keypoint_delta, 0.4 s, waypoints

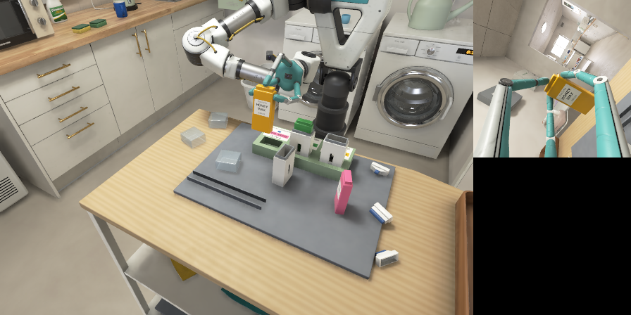R 58 307 613, -49 -17 -86, -7 99 -15, 36, tips 0 -13 195, 28 11 198, -29 11 199. Base. Camera 601, -2 64 77, 100 3 0

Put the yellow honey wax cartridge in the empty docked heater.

R504500498499514498501486502t500502499i468494491m531494492 B427585497
